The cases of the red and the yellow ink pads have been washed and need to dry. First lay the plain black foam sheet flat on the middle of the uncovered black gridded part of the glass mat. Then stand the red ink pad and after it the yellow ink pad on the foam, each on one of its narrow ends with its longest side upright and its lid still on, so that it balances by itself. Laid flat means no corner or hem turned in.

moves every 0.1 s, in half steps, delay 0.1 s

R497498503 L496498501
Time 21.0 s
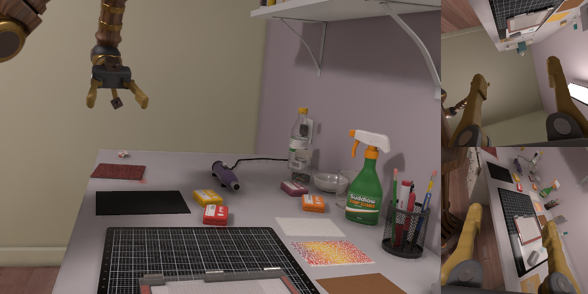C512 R414513371541540582589462474100e319459316 L449532495534541415593500537100e435442513

R496492501 L497494503
R496478501e530486499 L497480503e505480483
R496460501e530468499 L497462503e505462483
R496446501e530454499 L497446503e505448483
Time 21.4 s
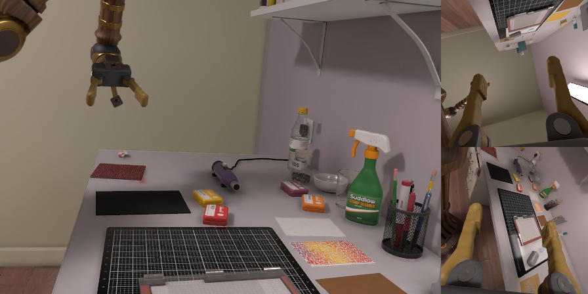C512 R414510370541540582589462474100e319456316 L449529495534541415593500537100e434439512

R496442501e530450499 L497444505e506444482
R496448501e532454498 L497448505e509448485
R496462501e533466496 L495464504e510462490
L497482503
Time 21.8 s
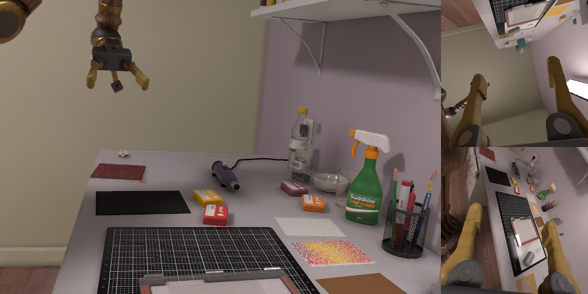C512 R414501370541540582589462474100e319447316 L449520495534541415593500537100e434430512

hold
hold
hold
hold
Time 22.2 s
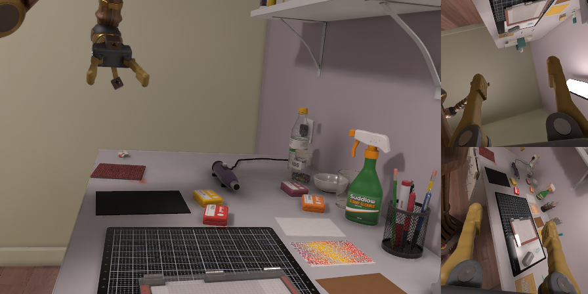C512 R414501370541540582589462474100e319447316 L449519495534541415593500537100e435429513

hold
hold
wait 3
L493506513503500497500
L489518524508500494500
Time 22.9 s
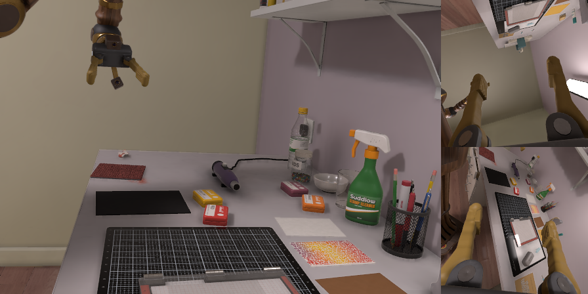C512 R414501370541540582589462474100e319447316 L449519495534541415593500537100e435429513

L481538544515500490500
L473558556524502485500
L461582563532502482500
L451598563536502478500
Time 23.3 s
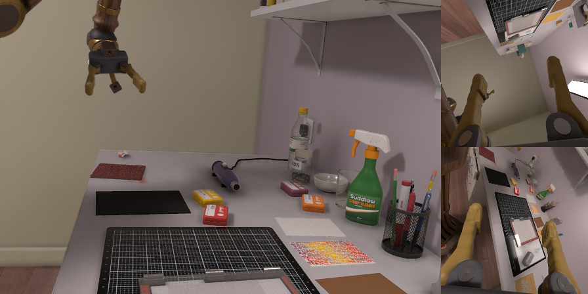C512 R414501370541540582589462474100e319447316 L446526502536547419593490536100e435433518

L439610552538502477500
L432616537536502478500e508574571
L425618519536502481500
L424618505533502483500
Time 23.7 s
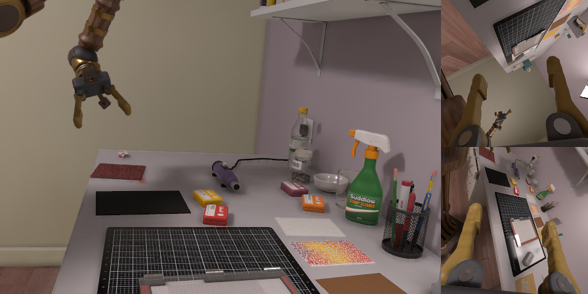C512 R414500370541540582589462474100e319447316 L436545510543557430590470531100e436445531

L425618494530502483500e497608567
L433618487527502486500
L449622488520502489500
L467624491515502493500
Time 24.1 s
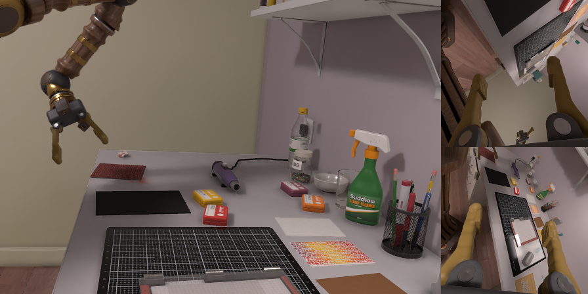C512 R414501370541540582589462474100e319446316 L423569509549564441586455524100e433471549

L490624498
L511618504
L533602509
L544582513
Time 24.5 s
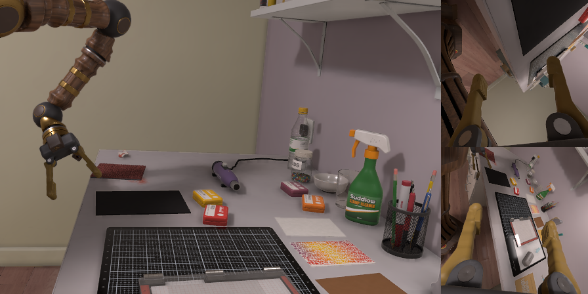C512 R414501370541540582589462474100e319446316 L423587508550565443586453522100e427485555

L545558515
L541542513
L527530511
L513524507
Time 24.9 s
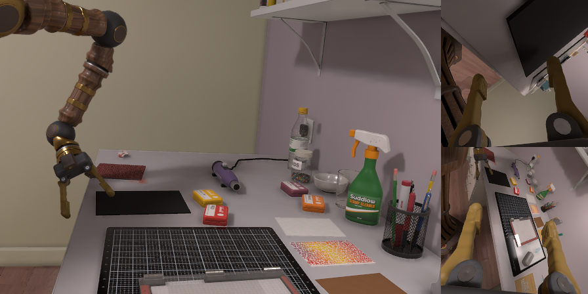C512 R414501370541540582589462474100e319446316 L431598510550565443586453522100e425492556

L504514505
hold
hold
hold
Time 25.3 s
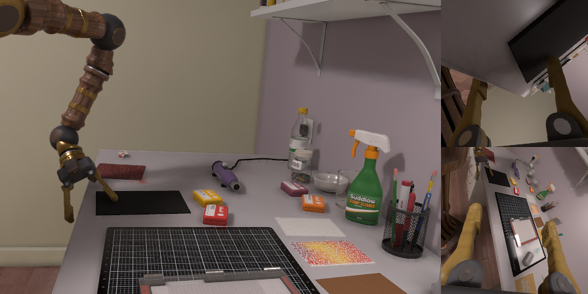C512 R414501370541540582589462474100e319446316 L432600511550565443586453522100e424494557

L498500501
hold
L497500503
hold
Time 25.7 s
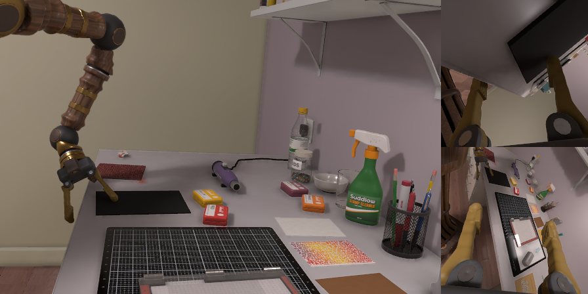C512 R414501370541540582589462474100e319446316 L432600511550565443586453521100e424494557

hold
L497502503
hold
L498504501
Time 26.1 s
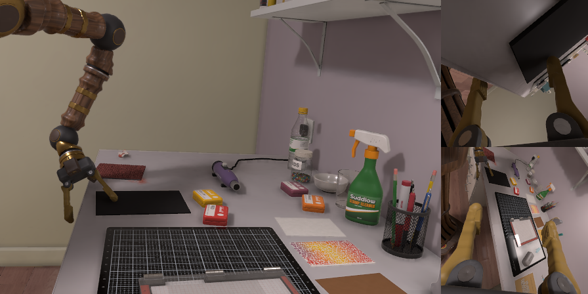C512 R414501370541540582589462474100e319446316 L432600511550565443586453521100e424494557

L498506501
hold
hold
L490504500
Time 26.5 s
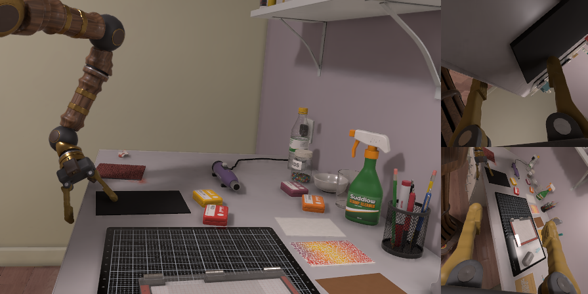C512 R413501370541540582589462474100e319446316 L432600511551565443585452521100e424494557

L477504498
L457504491
L437504486
L425504484
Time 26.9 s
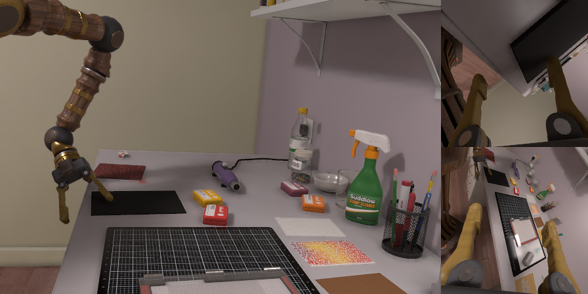C512 R414501370541540582589462474100e319446316 L428600510551565443585452521100e423495557

L421502482
L432502486
L448502490501500502500
L471502496502500499500
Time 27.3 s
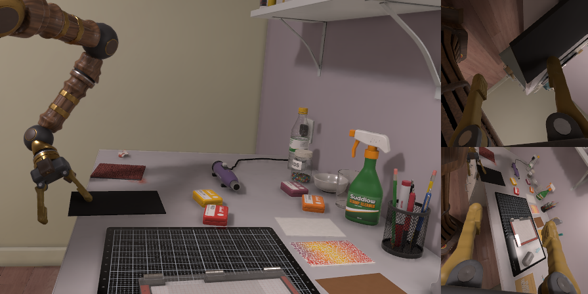C512 R413501370541540582589462474100e319446316 L416600507551565443585452522100e419500558

L487500500502500493500
L501496504505500483500
L509490508507500474500
L513488510509500464500
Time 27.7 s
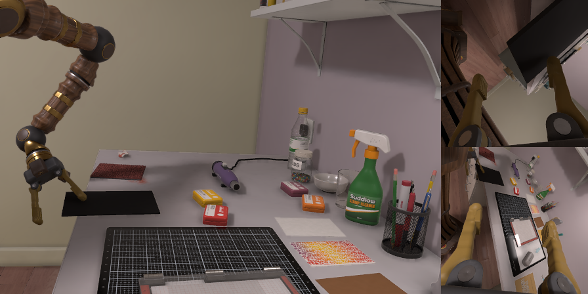C512 R414501370541540582589462474100e319446316 L415600507555563445582447521100e417502559

L517486512510500458500
L519484513512500454500
L519482513512500454500
L516484513510500456500
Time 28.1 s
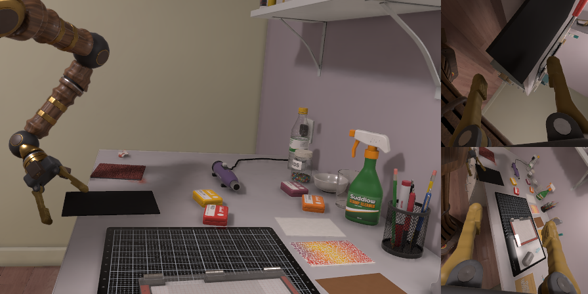C512 R414501370541540582589462474100e319446316 L418597508568551448567427516100e413506560

L514486511508500462460
L510490510507498471460
L507492505505498481460
L503496503503500487460
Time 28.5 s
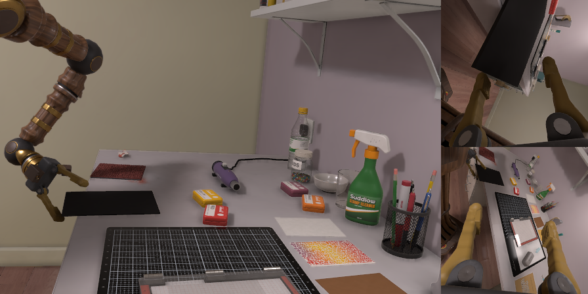C512 R414501370541540582589462474100e319446316 L420595510578538451550414513079e409511560

L500498503501500494460
L500500503502500499460
L498500501500500500465
hold
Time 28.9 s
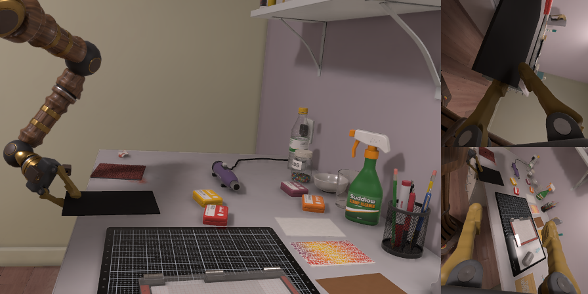C512 R414501370541540582589462474100e319446316 L421595510579536451547412512005e408512560

hold
L500490503
L503474503
L508448504500500503500
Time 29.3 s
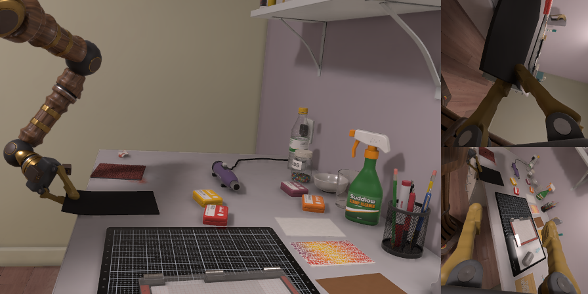C512 R414501370541540582589462474100e319446316 L421594510579536451547413512003e408512560

L517426505498500504500
L528402506496500508500
L539388507496500511500
L552382504495502517500
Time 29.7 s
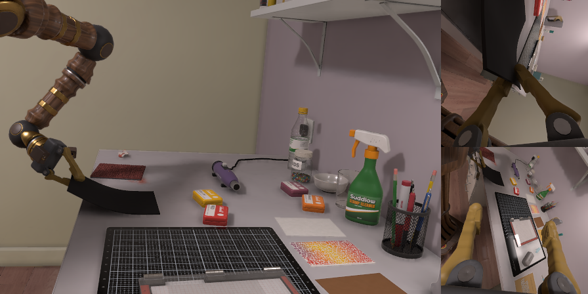C512 R414501371541540582589462474100e319447316 L425578511577540451552415512003e420496558

L566384498494502518500
L576392489494502521500e600342408
L586400482494500521500
L593410471494500521500
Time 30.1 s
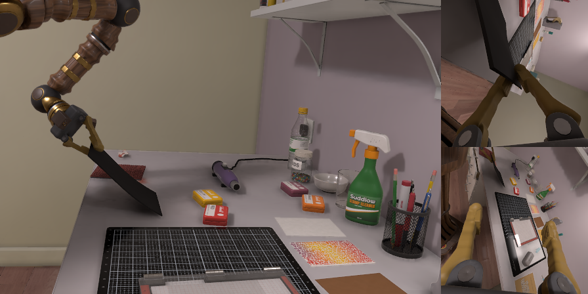C512 R414501370541540582589462474100e319447316 L436561510572547448561422514003e434478550

L596420463494500521500
L599436450494500521500
L600450439494500521500
L600464429495500519500
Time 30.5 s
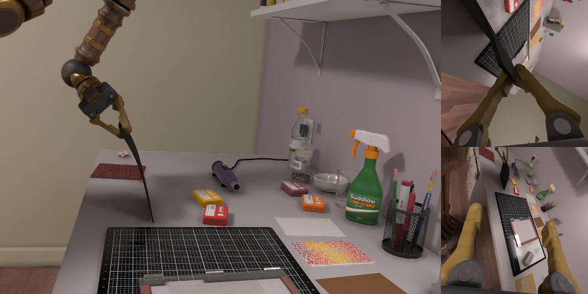C512 R414501370541540582589462474100e319447316 L454549503565554447570431516003e443453530

L602474422495500519500
L601480418495502519500
L602482417495502519500
L603484414497500518500
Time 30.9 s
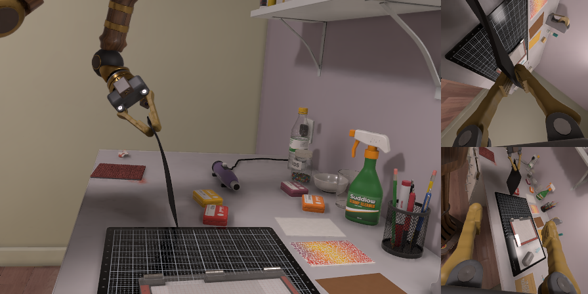C512 R414501370541540582589462474100e319447316 L471544489558560444578440518003e442438514

L604484413497500515500e514486422
L606488414498500510500e522502428
L606490414497500505500e528516433
L606494414
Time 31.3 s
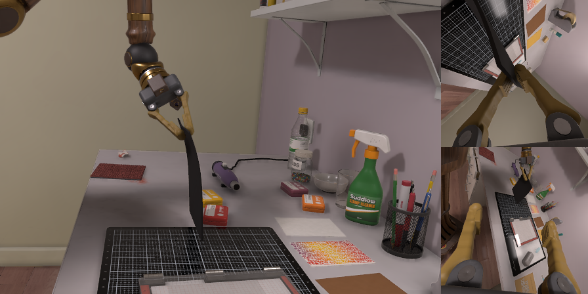C512 R414501370541540582589462474100e319446316 L490542474552564443583448518003e442433503

L602494417
L592496426500500500500
L578496437
L554496456
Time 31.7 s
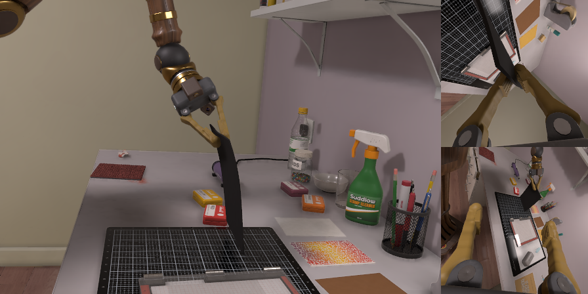C512 R414501370541540582589462474100e319447316 L507542460552564443584449519003e445435494

L533498474
L514500489
hold
hold
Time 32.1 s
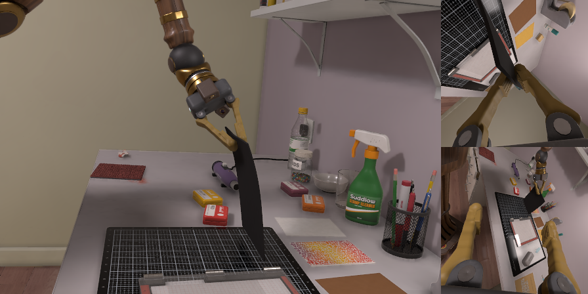C512 R414501370541540582589462474100e319447316 L513541455552564443584449519003e447438491

hold
hold
hold
hold
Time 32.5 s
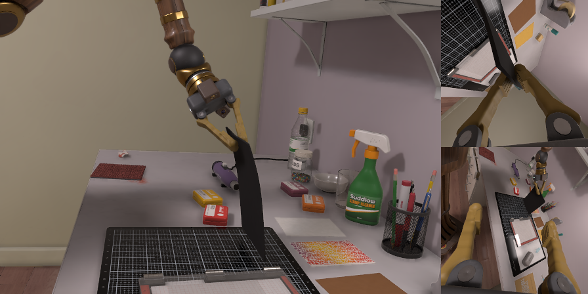C512 R414501370541540582589462474100e319447316 L513541455552564443584449519003e447438491

L494498502
hold
hold
hold
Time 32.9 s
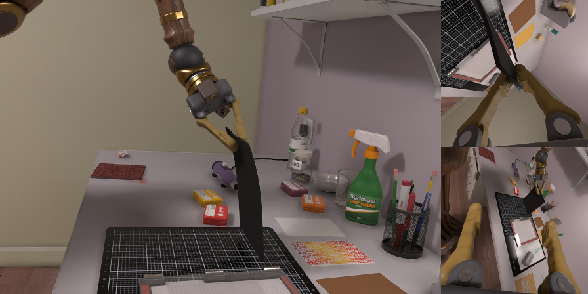C512 R414501370541540582589462474100e319447316 L513541455552564443584449519003e447438491

L494506502
L491516502503500500500
L482534500503498500500
L468552495503498500500
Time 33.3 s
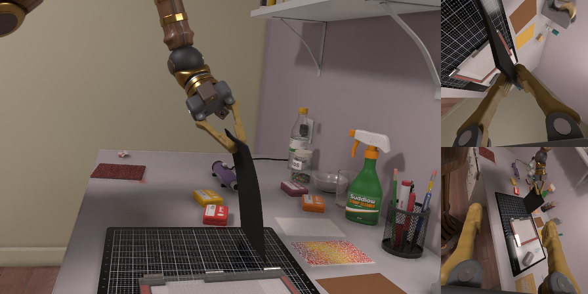C512 R414501370541540582589462474100e319447316 L513543455552564444584448519003e448438491

L447568489
L427580487
L411586482501500502500
L401586480
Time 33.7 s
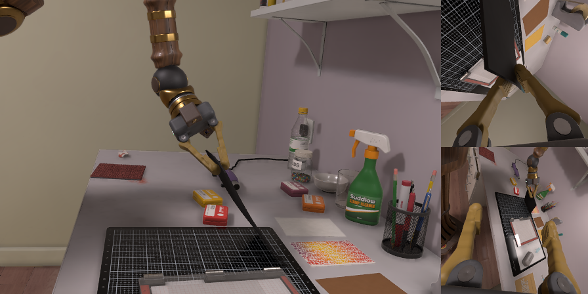C512 R414501370541540582589462474100e319447316 L504555453553565445583448519003e452444485

L396586479
L397588481
L405588482
L415586484
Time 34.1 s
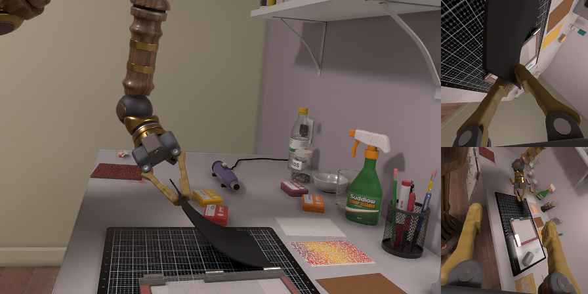C512 R414501370541540582589462474100e319447316 L487570449553565445584448519003e457456477

L430576487
L446564490
L465546495
L477530498500500500540
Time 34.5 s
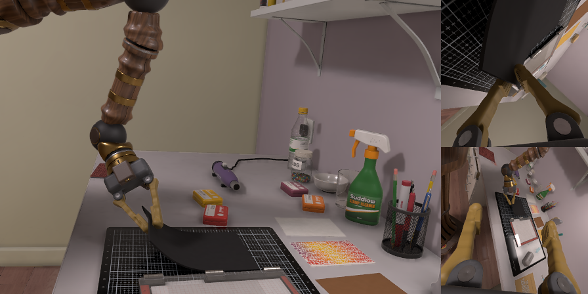C512 R414501370541540582589462474100e319447316 L476583447552565445584448519003e460472471

L487514500500500500540
L493506501500500500540
L496500501500500500540
L498498501500500500537
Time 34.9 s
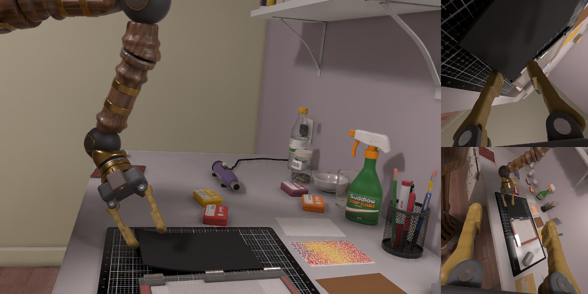C512 R414501370541540582589462474100e319447316 L474586446553565445583448519061e461477470

hold
hold
hold
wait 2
L497488503
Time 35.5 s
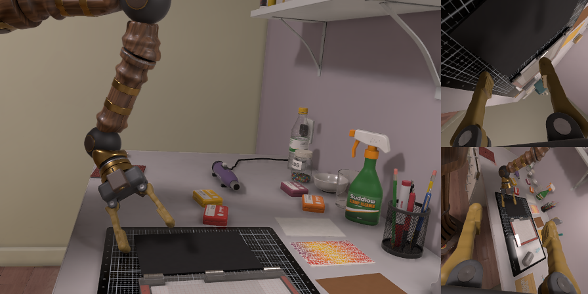C512 R414501370541540582589462474100e319447316 L474586446553565445584448519078e461477470

L497474503
L500454510500502503500e492450496
L508442522499504506500
L521438545499506511500
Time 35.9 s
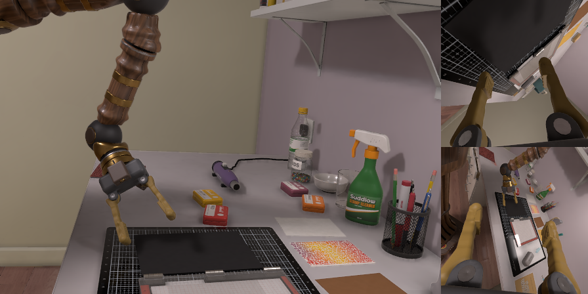C512 R414501370541540582589462474100e319447316 L475581447552566445584449518078e460473470

L534446568498508517500
L546462591498512523500
L556478610497514528497e495466592
L560494621498516530500e499494581
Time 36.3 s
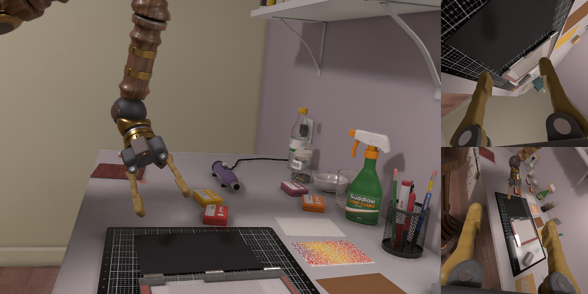C512 R414501370541540582589462474100e319446316 L481573458541570441590459514078e459460481

L561504626500516531500e505522557
L561512626500516531500e515552534
L560518624500516531500e522578521
L556526622500516531500e524602519
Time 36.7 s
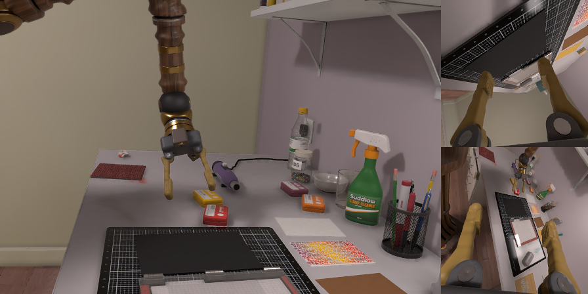C512 R414500370541540582589462474100e319447316 L493573479523574437597476506075e459460495

L553530619500516531500e521626526
L547530606500514528500
L538526588499512524500
L525518559500508516500
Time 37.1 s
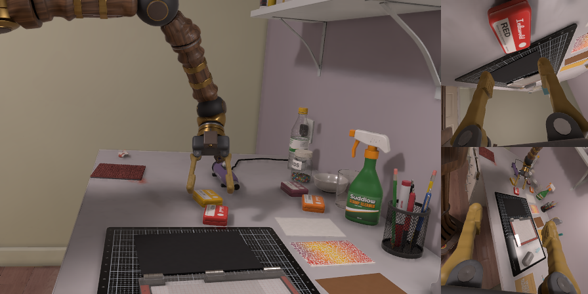C512 R414500370541540582589462474100e319446316 L503579499503576436600494497075e462477502

L513510538500504510500
hold
hold
L496498501
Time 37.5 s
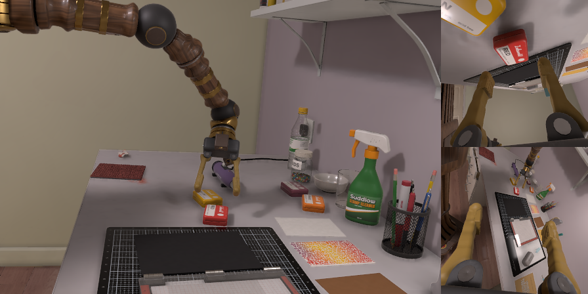C512 R414501370541540582589462474100e319446316 L506581505496576436600501494075e461488507

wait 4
L497496500
L499496498
hold
L496496498
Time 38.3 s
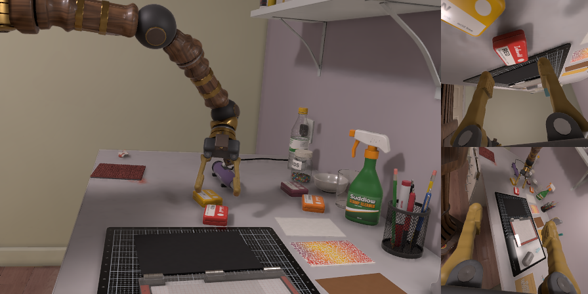C512 R414501370541540582589462474100e319446316 L506581505496576436600500494075e461489507

hold
hold
hold
L496504498
L496512495
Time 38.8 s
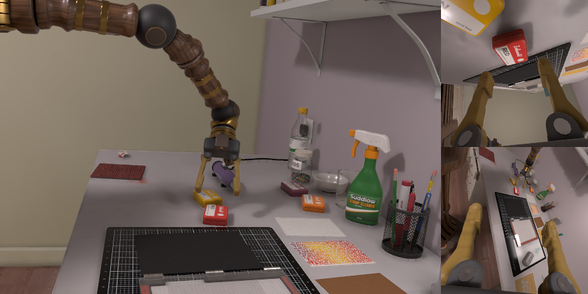C512 R414501370541540582589462474100e319446316 L506581505496576436600500494075e461489507

L497528490
L496540485
L496548485
L494546487
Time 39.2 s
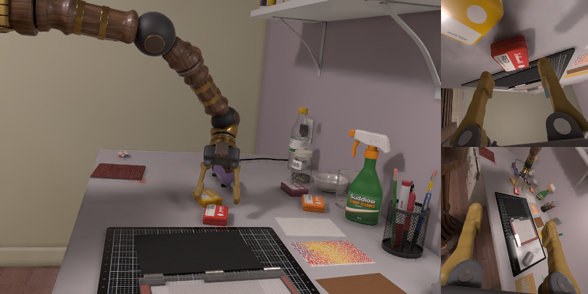C512 R414501370541540582589462474100e319446316 L506586503496576435600500494075e461493507

L494536492
L495522497
L494510499
hold
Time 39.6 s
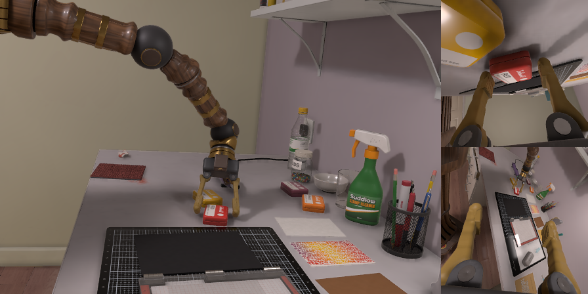C512 R414501370541540582589462474100e319446316 L506593502496576436600500494075e460500507

hold
Le495516509
Le494512518
L494494502500500500475e492512522
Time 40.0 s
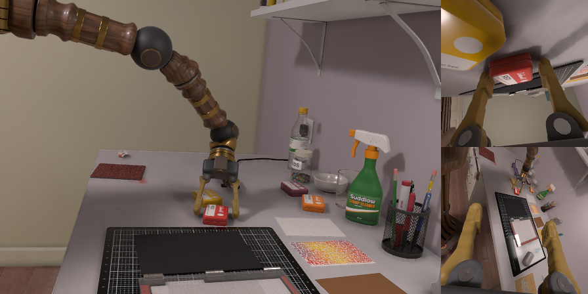C512 R414501370541540582589462474100e319446316 L506594502496576435600500494075e459500507

L494492502e494516515
L496492501e494516505
L496492501e496518501
Le498522494
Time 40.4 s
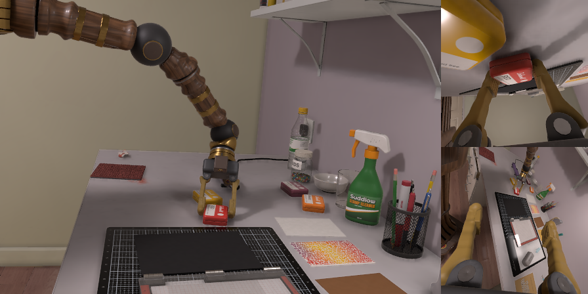C512 R414501370541540582589462474100e319446316 L506593502496576435600501494055e458498512

L494488499
L493480501
L494466499502500499490
L496452498505502496500
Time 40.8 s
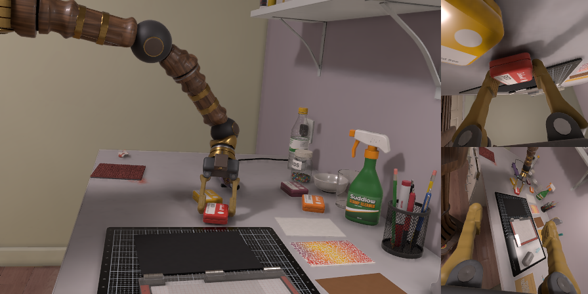C512 R414501370541540582589462474100e319446316 L506592502496576435600501494055e458497513

L497446490509506492500
L498446481516512487500
L497454471522516482500
L498464466526520479500
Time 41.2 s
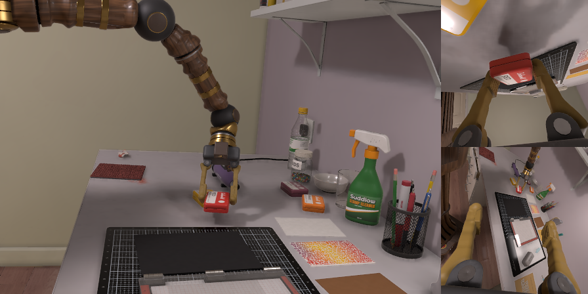C512 R414501371541540582589462474100e319446316 L506584500497580440599496490055e459485512

L498474463529524476500
L497478461534524475500
L497482461534524475500
L497482461533524474500
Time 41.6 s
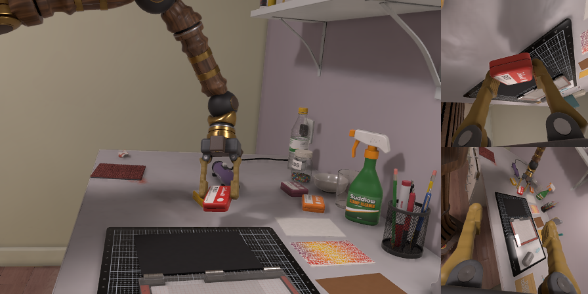C512 R414501371541540582589462474100e319446316 L507580493502590456596485475055e460470505

L498484463533526474500
L500484462533524474500
L500486462533524474500
L498486460533524474500
